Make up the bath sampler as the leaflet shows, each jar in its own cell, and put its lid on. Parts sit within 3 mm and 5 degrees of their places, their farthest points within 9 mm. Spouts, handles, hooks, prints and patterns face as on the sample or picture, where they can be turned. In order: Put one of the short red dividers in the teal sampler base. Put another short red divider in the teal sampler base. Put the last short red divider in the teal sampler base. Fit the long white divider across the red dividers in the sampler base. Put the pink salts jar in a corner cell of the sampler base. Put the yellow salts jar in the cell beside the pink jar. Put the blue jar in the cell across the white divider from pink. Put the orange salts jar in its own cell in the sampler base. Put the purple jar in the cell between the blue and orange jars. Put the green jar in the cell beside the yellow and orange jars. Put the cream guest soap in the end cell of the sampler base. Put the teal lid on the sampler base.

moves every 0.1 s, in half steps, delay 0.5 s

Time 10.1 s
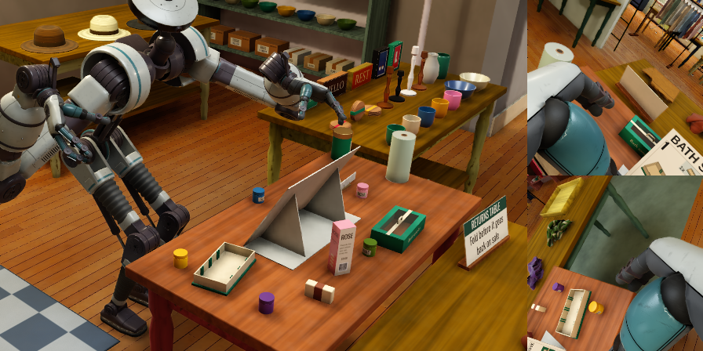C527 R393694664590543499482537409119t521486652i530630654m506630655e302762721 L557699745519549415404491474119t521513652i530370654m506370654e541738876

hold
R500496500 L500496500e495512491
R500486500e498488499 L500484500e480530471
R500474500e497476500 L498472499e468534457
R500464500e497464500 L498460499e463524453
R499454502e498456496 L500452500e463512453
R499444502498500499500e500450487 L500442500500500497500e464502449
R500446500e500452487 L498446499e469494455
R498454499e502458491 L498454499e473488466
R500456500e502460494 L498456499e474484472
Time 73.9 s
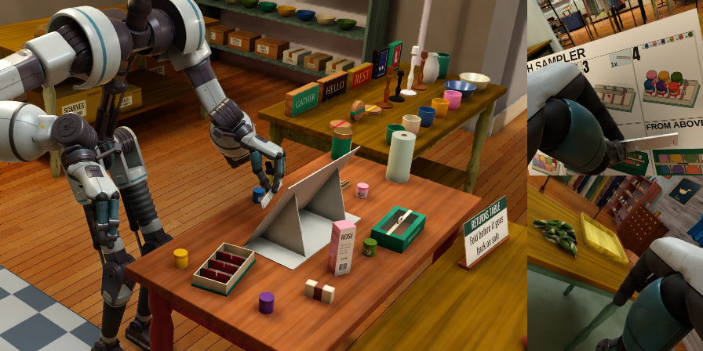C527 R424704552508594466549467419030t521523653i522593655m508554593e295671626 L516729671519594472405525520000t521450653i525433655m509445579e490752786

L456506403497504523500e521456429
L460520414499504517500e551448449
L467532429500502512500e560448464
L477544451e545464482
L484546465e515488494
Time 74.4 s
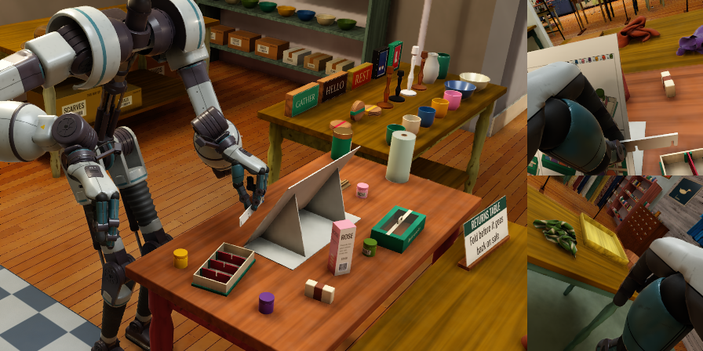C527 R423704552508594466549467419030t521523653i522593655m508554593e295671626 L503729647510594468403516519000t521450653i525433655m509445579e480750761

L489552478e493506504
L493556488499500503500e488514512
L497546495t502490497i502511496
L500538500t502492497i502510496
L501520502t502496499i501506498
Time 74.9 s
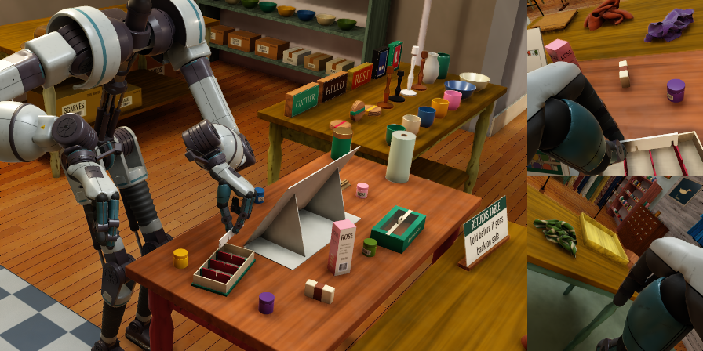C527 R424704552508594466549467419030t521523653i522593655m508554593e295671626 L492734624495595469402502521000t521450653i525433655m509445579e489738747

hold
L500500500m500500501
hold
hold
L500502500500498496500
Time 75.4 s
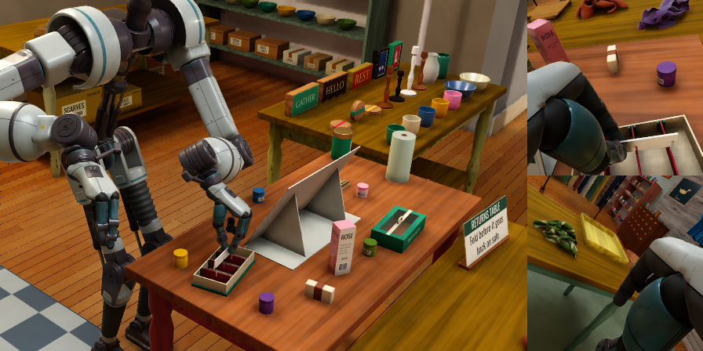C527 R423704552508594466549467419030t521523653i522593655m508554593e295671626 L489748620494595468402501521000t521450653i525433655m509445579e487741749

L499502503
L499504503500498496500
L500506500
L500510500
L500510500
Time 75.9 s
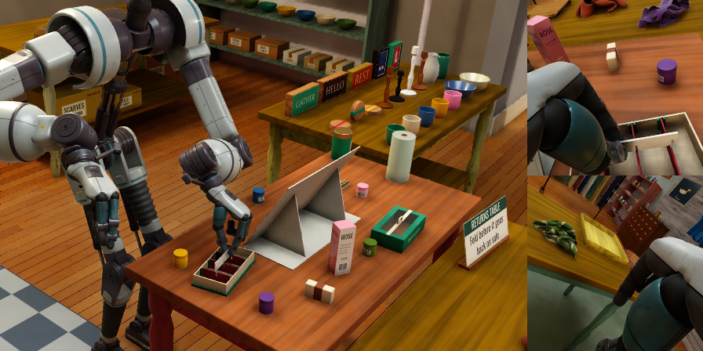C527 R423704552508594466549467419030t521523653i522593655m508554593e295671626 L489749620494595468402501521000t522451653i525433655m509445579e487741749

L500512500
L500512500
L501512502
L501514502
L500512500
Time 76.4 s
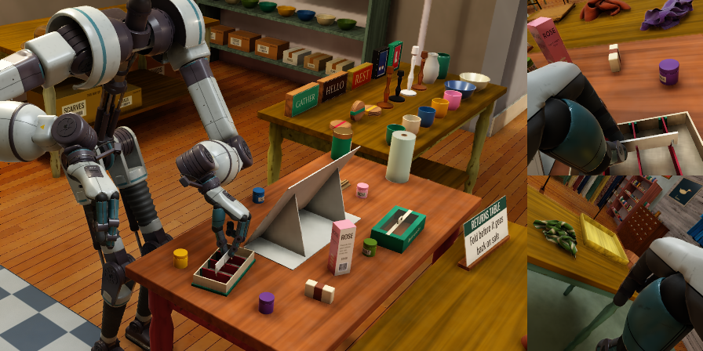C527 R423704552508594466549467419030t521523653i522593655m508554593e295671626 L489751620497595468402504520000t522451653i525433655m509445579e486742750

L500512500
L500514500t501494498
L500516500t501492497i501507497
L500512500t501493498i501506498m500500499
L500510500t501494498i501505498e507498503
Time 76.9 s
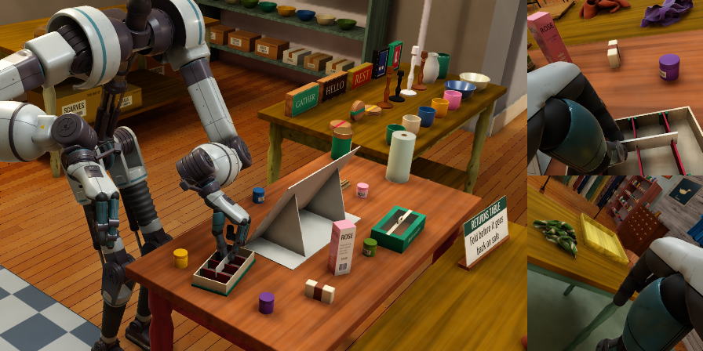C527 R423704552508594466549467419030t521523653i522593655m508554593e295671626 L489754620497595468402504520000t522451653i525433655m509445579e486743751

L500508500m500499500e505498501
Lm500500501
Lt501493498i501507498
Lt501492498i501509498
L500500500t501490497i501510497m500500499
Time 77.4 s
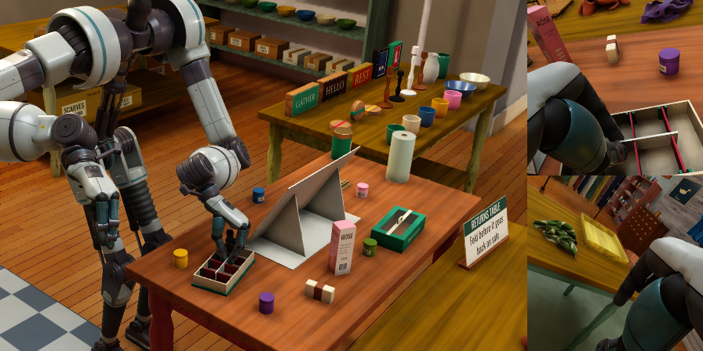C527 R424704552508594466549467419030t521523653i522593655m508554593e295671626 L489757620497595468402504520000t522451653i525433655m509445579e485744752

hold
Li502510496
hold
hold
Lt501494498i501506498
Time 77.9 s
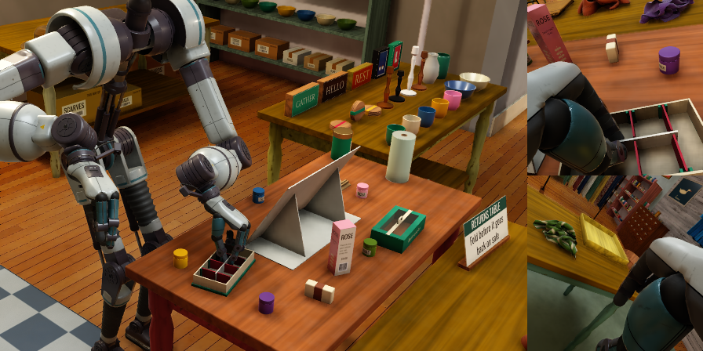C527 R423704552508594466549467419030t521523653i522593655m508554593e295671626 L489757620497595468402504520000t522451653i525433655m509444580e486743752

Lt500499500i500501500
Lt500501500i499500500
Lt500501500i500499500
Lt500501500
Lt500501500i500499500
Lt500505500i499496500
Lt500508500i499492500m500501506
Lt500506500i499493500m500500506
Lt500503500m500503507
Lm500501507
Lm500500506
L500494500m500498505
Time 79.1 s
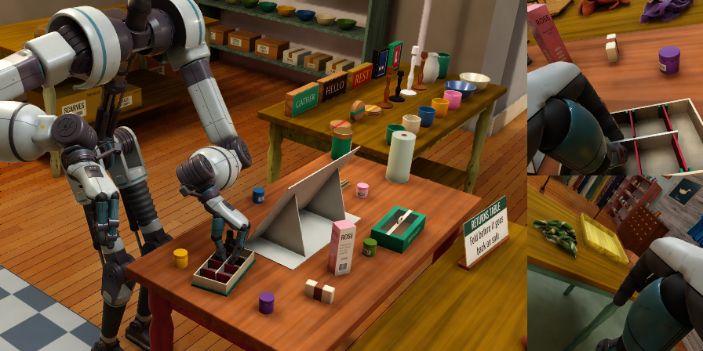C527 R423704552508594466549467419030t521523653i522593655m508554593e295672626 L489758620497595468402504520000t522454653i525431655m509444579e486743752

L500482500m500500503
L500462500t500503500i500497500m500500502
L501440502503498501500t500506500i499494500
L503420510504496500500t500509500i499491500e518472471
L507406524506494499500t500511500i499490500e550452475
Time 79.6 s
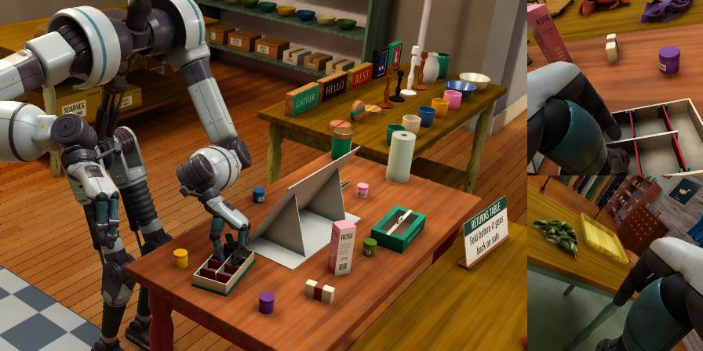C527 R423704552508594466549467419030t521523653i522593655m508554593e295672626 L489758620497595468402504520004t522460653i524424655m509447588e486743752

L513410546505492497500t500512500i499489500e558454488
L520428569504490495500t500509500i499491500e548476513
L523454589503488493500e534500538
L525474600501488490500e533512559
L525492604497490488500e507534575
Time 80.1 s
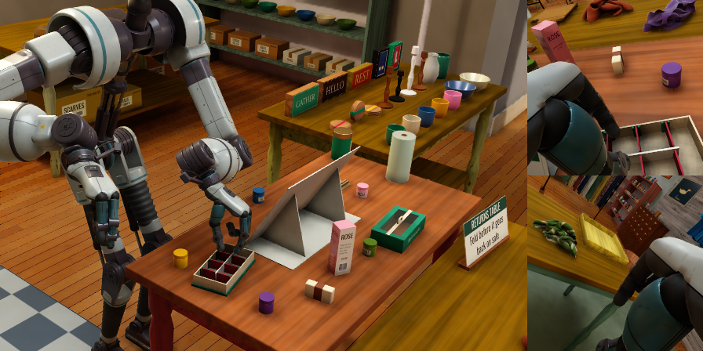C527 R423704552508594466549467419030t521523653i522593655m508554593e295671626 L490745621498595469402504518013t522465653i523418655m509446593e487740748

L526502606497490488500e463564583
L529504606500490488500e441572580
L533504606502490492500e441562577
L536504602504492495500e451550574
L540502602505492497500e464536573
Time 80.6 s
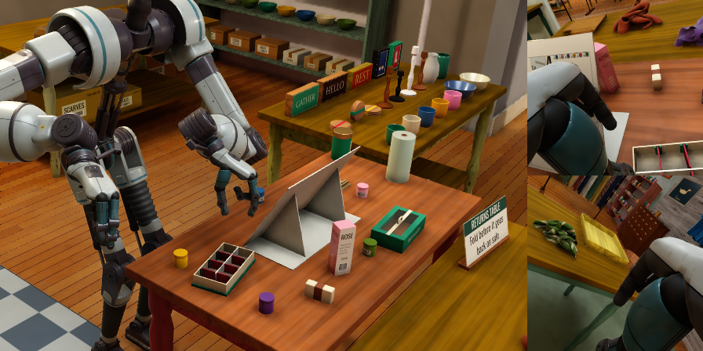C527 R423704552508594466549467419030t521523653i522593655m508554593e295672626 L495728640506595470401509509031t521477653i522406655m509446593e499736754

L546504601505492497500e480526572
L551502597505492497500e493516574
L555502593507492496500e474520565
L562500589507492496500e458522555
L565504585505492497500e450526549
